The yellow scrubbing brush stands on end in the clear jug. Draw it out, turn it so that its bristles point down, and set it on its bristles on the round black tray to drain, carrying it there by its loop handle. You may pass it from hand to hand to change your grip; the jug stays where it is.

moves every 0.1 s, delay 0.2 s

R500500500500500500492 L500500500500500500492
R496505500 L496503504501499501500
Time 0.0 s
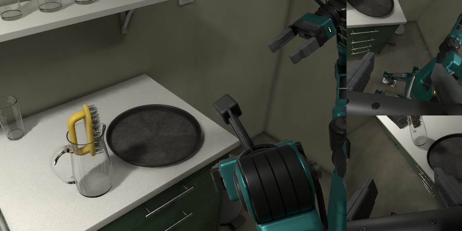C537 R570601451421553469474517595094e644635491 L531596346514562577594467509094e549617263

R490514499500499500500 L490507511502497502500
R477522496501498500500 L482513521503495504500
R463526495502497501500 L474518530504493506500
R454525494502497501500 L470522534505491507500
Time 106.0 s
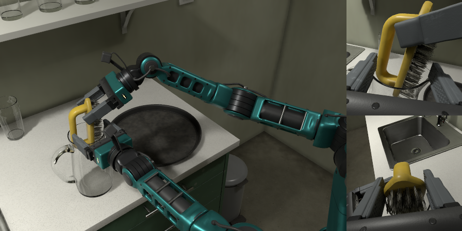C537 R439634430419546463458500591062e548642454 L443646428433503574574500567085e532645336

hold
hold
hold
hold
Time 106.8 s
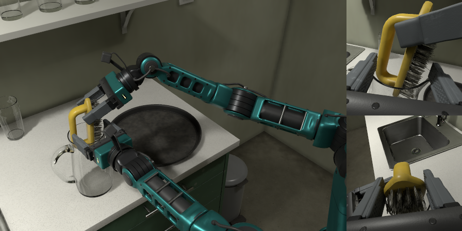C537 R439634430419546463459500591062e548642454 L443646428433503574574500567085e532645337

hold
hold
R495512503502503498500
hold
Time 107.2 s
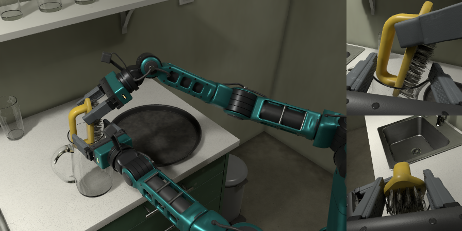C537 R439634430419546463459500591062e548642454 L443646428433503574574500567085e532645337

hold
hold
hold
hold
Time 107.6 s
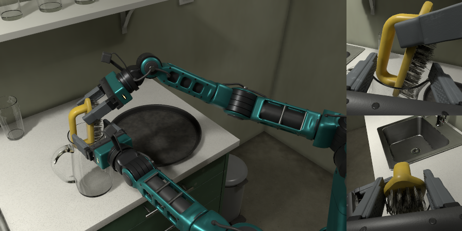C537 R439634430419546464459500591062e548642454 L443646428433503574574500567085e532645336

hold
hold
hold
hold
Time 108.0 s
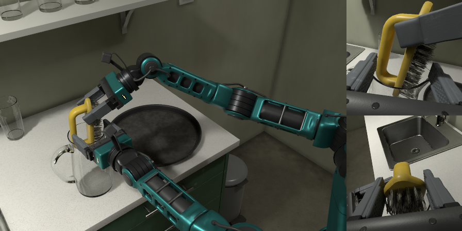C537 R439634430419546464459500591062e548642454 L443646428433503574574500567085e532645336

R495512503502503498500
hold
hold
hold
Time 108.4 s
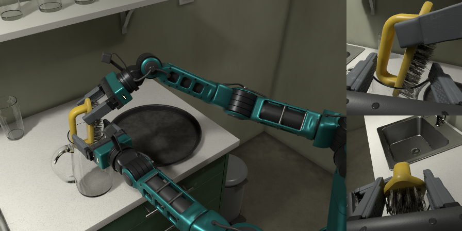C537 R439634430419546464459500591062e548643454 L443646428433503574574500567085e532645336

hold
hold
hold
hold
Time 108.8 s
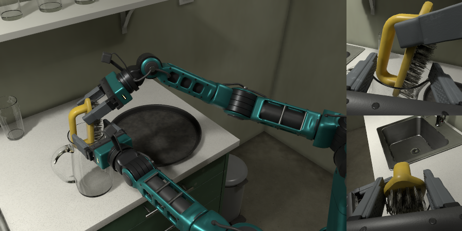C537 R439634430419546464459500591062e548643454 L443646428433503574574500567085e532645336

hold
R495513503502503498500
hold
hold
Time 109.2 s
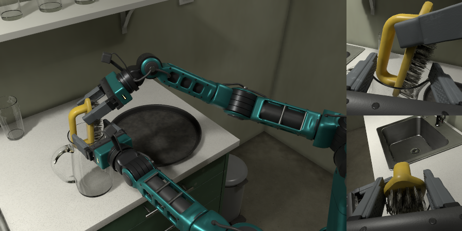C537 R439634430419546464460500591062e548643454 L443646428433503574574500567085e532645336

hold
hold
hold
hold
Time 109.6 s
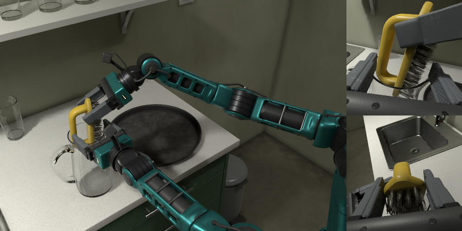C537 R439634430419546465460500592062e548643454 L443646428433503574574500567085e532645336

R495513503502503498500
hold
hold
hold
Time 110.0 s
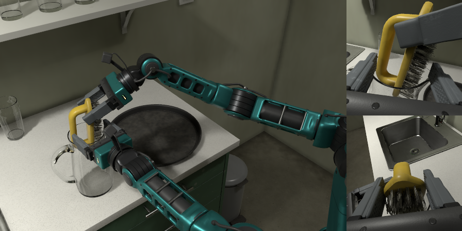C537 R439634430419546465460500592062e548643454 L443646428433503574574500567085e532645336

hold
hold
hold
R495513503502503498500
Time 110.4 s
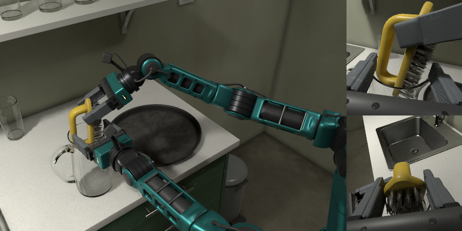C537 R439634430418546465460500592062e548643454 L443646428433503574574500567085e532645336

hold
hold
hold
hold
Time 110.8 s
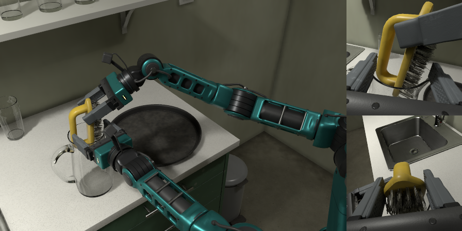C537 R439634430418546465461499592062e548643455 L443646428433504574574500567085e532645336

R495513504502503497500
hold
hold
R495513503502503498500
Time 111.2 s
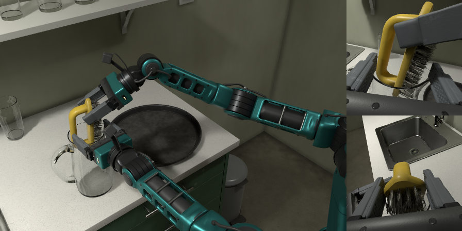C537 R439634430418546466461500592062e548643455 L443646428433503574574500567085e532645336

hold
hold
hold
hold
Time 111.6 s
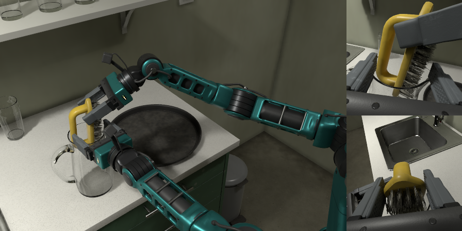C537 R439634430418546466461499592062e548643455 L443646428433504574574500567085e532645336

hold
hold
hold
hold
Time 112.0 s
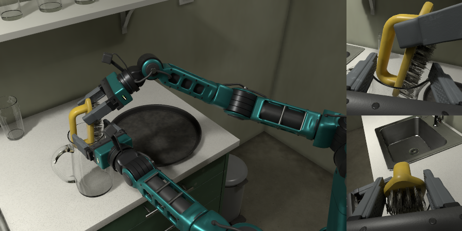C537 R439634430418546466461499592062e548643455 L443646428433504574574500567085e532645336

R495512503502503498500
hold
hold
hold
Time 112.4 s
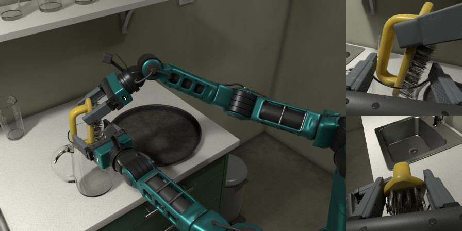C537 R439634430418546466462499592062e548643455 L443646428433504574574500567085e532645336

hold
hold
hold
R495512503502503498500
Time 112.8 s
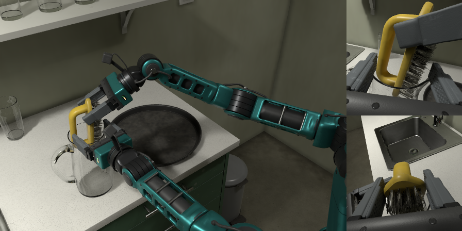C537 R439634430418546466462499592062e548643455 L443646428433504574574500567085e532645336

hold
hold
hold
hold
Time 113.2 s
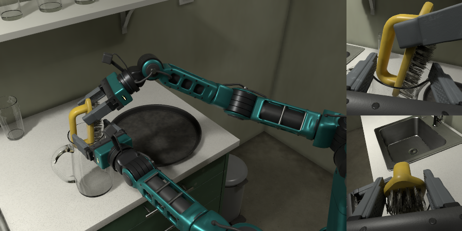C537 R439634430418546467462499592062e548643455 L443646428433504574574500567085e532645336

hold
hold
hold
R495512503502503498500
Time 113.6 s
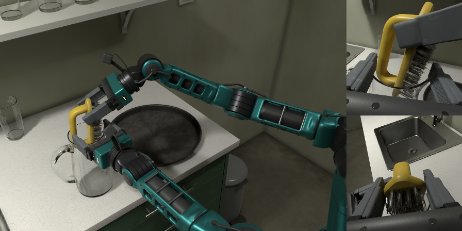C537 R439634430418546467462499593062e548643455 L443646428433504574574500567085e532645336

hold
hold
R495513503
hold
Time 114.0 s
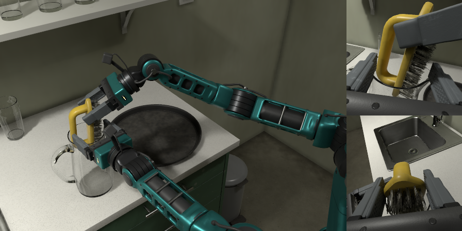C537 R439634430418546467462499593062e549643455 L443646428433504574574500567085e532645336

hold
hold
hold
R494513504502503498500
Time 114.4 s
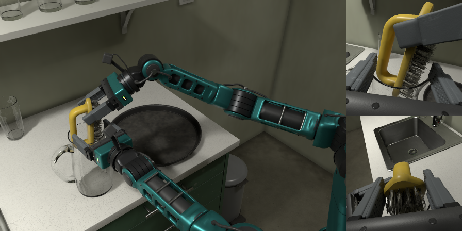C537 R439634430418546467463499593062e549643455 L443646428433504574574500567085e532645336

hold
hold
R495513503
hold
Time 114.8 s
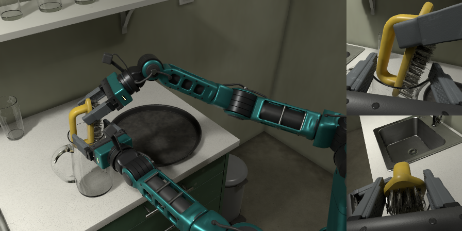C537 R439634430418546467463500593062e549643455 L443646428433503574574500567085e532645337

hold
hold
hold
R495513503502503498500
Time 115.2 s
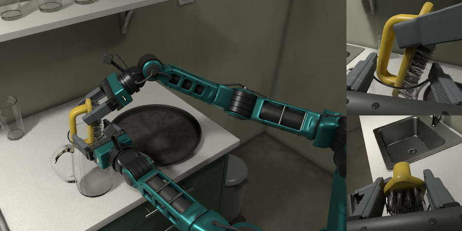C537 R439634430417546468463499593062e549644455 L443646428433504574574500567085e532645336

hold
hold
hold
hold
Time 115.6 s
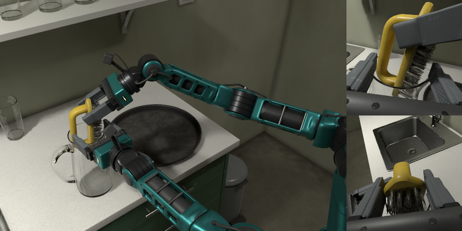C537 R439634430417546468463499593062e549644455 L443646428433504574574500567085e532645336

hold
hold
hold
hold
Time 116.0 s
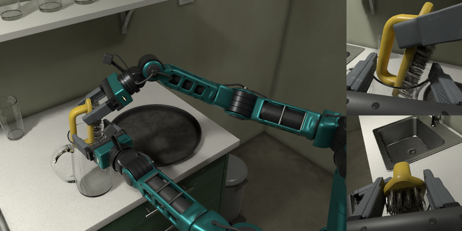C537 R439634430417546468464499593062e549644455 L443646428433504574574500567085e532645336

hold
R494513503502503498500
hold
hold
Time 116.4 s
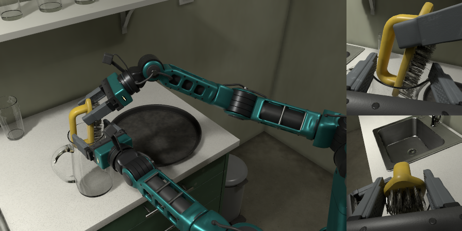C537 R439634430417546468464499593062e549644455 L443646428433504574574500567085e532645336

hold
hold
hold
hold
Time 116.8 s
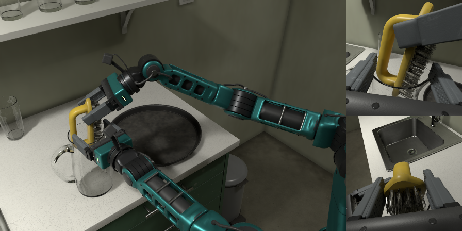C537 R439634430417546468464499593062e549644455 L443646428433504574574500567085e532645337

hold
hold
hold
R495513503502503498500
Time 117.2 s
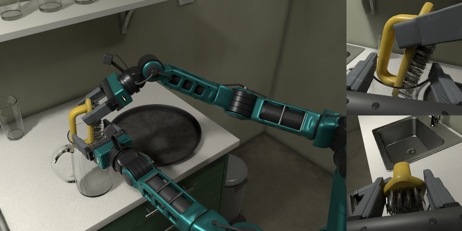C537 R439634430417546469464499593062e549644455 L443646428433503574574500567085e532645337

hold
hold
hold
hold
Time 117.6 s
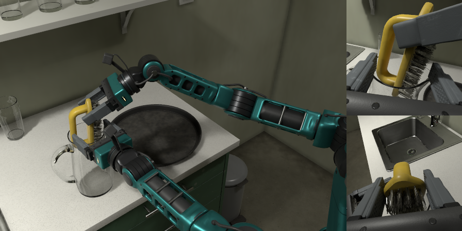C537 R439634430417546469465499594062e549644455 L443646428433504574574500567085e532645337

hold
hold
hold
hold
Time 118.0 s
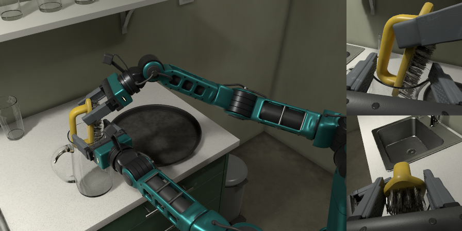C537 R439634430417546469465499594062e549644455 L443646428433504574574500567085e532645337

hold
hold
R495512503503503498500
hold
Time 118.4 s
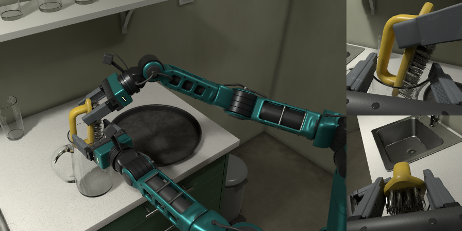C537 R439634430417546469465499594062e549644455 L443646428433504574574500567085e532645337

hold
hold
hold
hold
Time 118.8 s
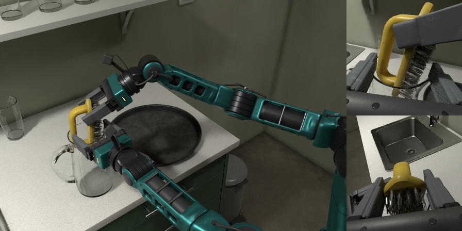C537 R439634430417546470465499594062e549644455 L443646428433504574574500567085e532645337

R495513503
hold
hold
R495513504
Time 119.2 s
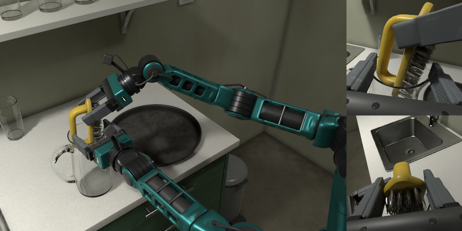C537 R439634430416546470466499594062e549644455 L443646428433504574574500567085e532645337

hold
hold
hold
hold
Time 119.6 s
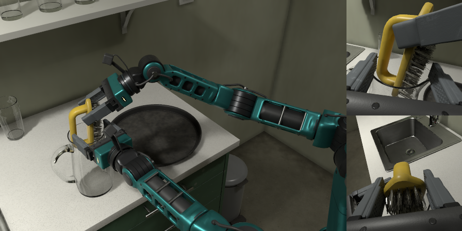C537 R439634430416546470466499594062e549644455 L443646428433504574574500567085e532645337

hold
R495513503502503498500
hold
hold
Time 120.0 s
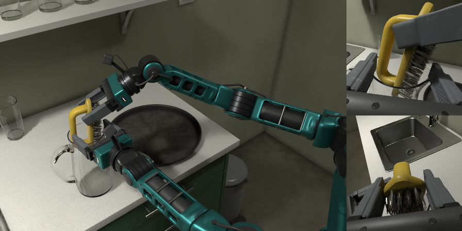C537 R439634430416546470466499594062e549644456 L443646428433504574574500567085e532645337

hold
hold
hold
hold
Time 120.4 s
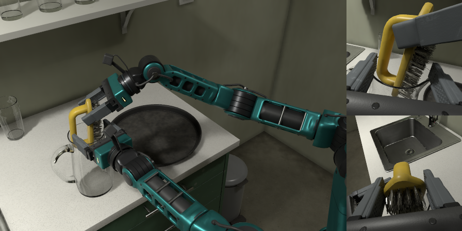C537 R439634430416546471466499594062e549644456 L443646428433504574574500567085e532645337

hold
hold
hold
R495513504503503498500
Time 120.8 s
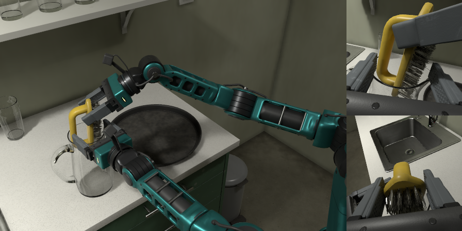C537 R439634430416546471467499594062e549644456 L443646428433503574574500567085e532645337

hold
hold
hold
hold
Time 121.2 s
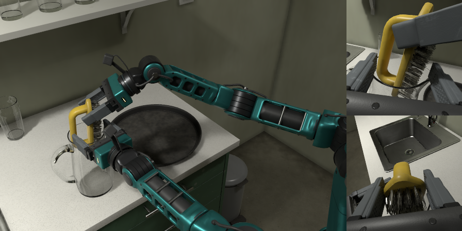C537 R439634430416546471467499594062e549644456 L443646428433503574574500567085e532645337

hold
hold
hold
hold
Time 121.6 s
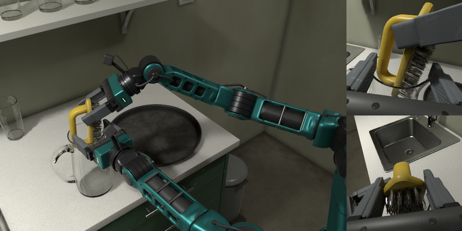C537 R439634430416546471467499594062e549644456 L442646428433503574574500567085e532645337

hold
hold
hold
R495513504502503498500
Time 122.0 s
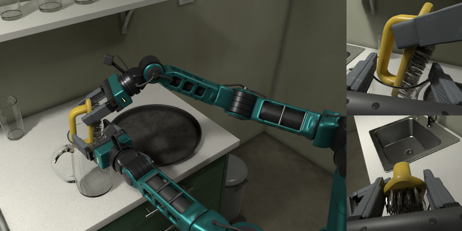C537 R439634430416546472467499595062e549644456 L442646428433503574574500567085e532645337

hold
hold
hold
hold
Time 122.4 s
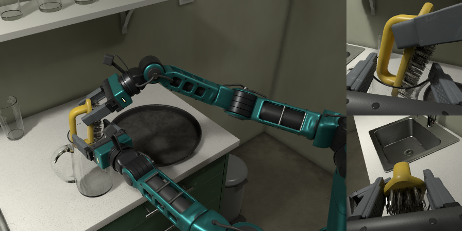C537 R439634430416546472468499595062e549644456 L442646428433503574574500567085e532645337

hold
hold
hold
hold
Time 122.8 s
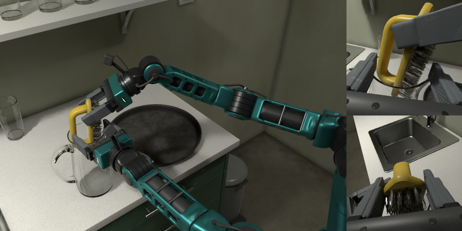C537 R439634430416546472468499595062e549644456 L442646428433503574574500567085e532645337

hold
hold
hold
hold
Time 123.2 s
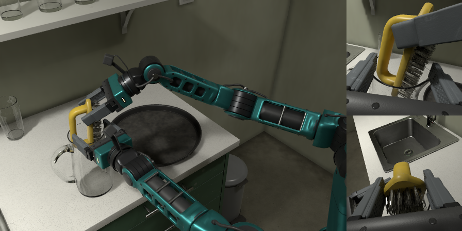C537 R439634430416546472468499595062e549644456 L442646428433503574574500567085e532645337

hold
hold
hold
R495513503503503498500
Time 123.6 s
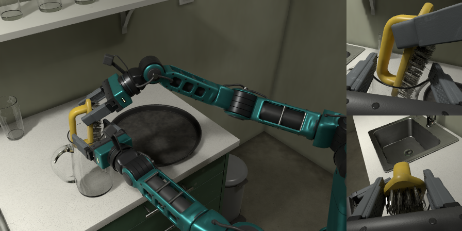C537 R439634430416546472468499595062e549644456 L442646428433503574574500567085e532645337

hold
hold
hold
hold
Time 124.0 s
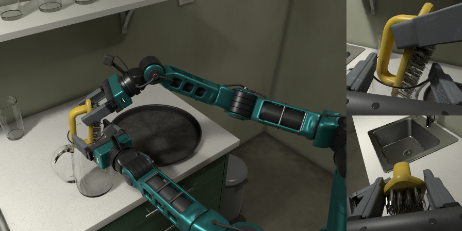C537 R439634430415546473469498595062e549644456 L442646428433503574574500567085e532645337

R495513504
hold
hold
hold
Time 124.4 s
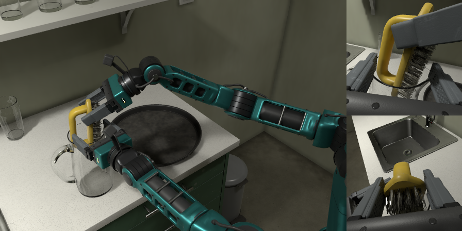C537 R439634430415546473469498595062e549644456 L442646428433503574574500567085e532645337

hold
hold
hold
hold
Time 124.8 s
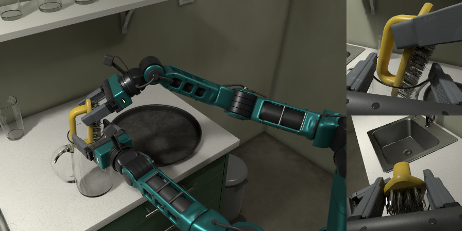C537 R439634430415546473469499595062e549644456 L442646428433503574574500567085e532645337

hold
hold
R496513504503502498500
hold
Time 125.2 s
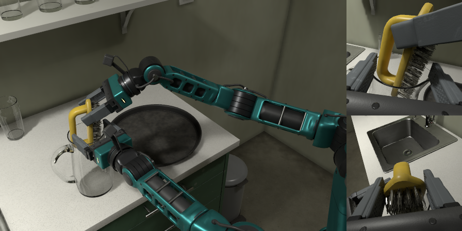C537 R439634430415546474470499595062e549644456 L442646428433503574574500567085e532645337

hold
hold
hold
R495513504503503498500
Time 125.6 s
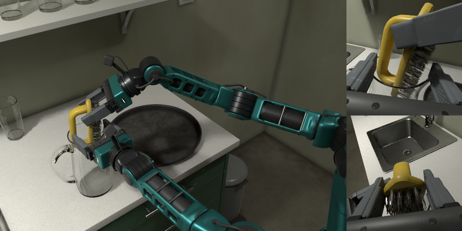C537 R439634430415546474470498595062e549644456 L442646428433504574574500567085e532645337

hold
hold
hold
hold
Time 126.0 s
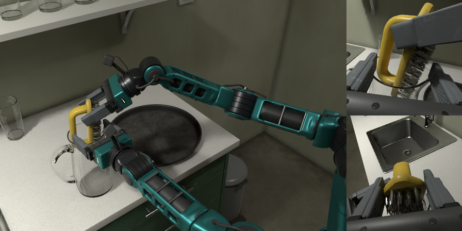C537 R439634430415546474470498595062e549644456 L442646428433504574574500567085e532645337

hold
hold
hold
hold
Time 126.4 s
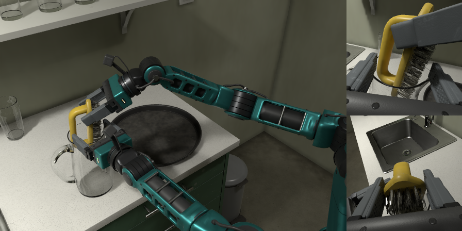C537 R439634430415546474470498595062e549644456 L442646428433503574574500567085e532645337

hold
hold
hold
hold
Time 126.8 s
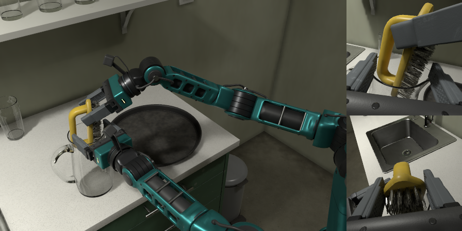C537 R439634430415546475471498596062e549644456 L442646428433503574574500567085e532645337

hold
hold
hold
R495513504503503498500
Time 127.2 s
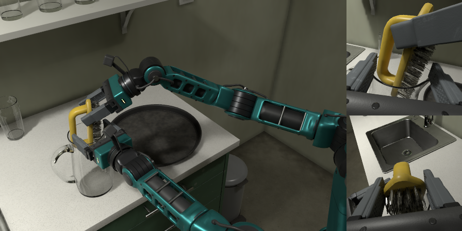C537 R439634430415546475471498596062e549644456 L442646428433503574574500567085e532645337

hold
hold
hold
hold
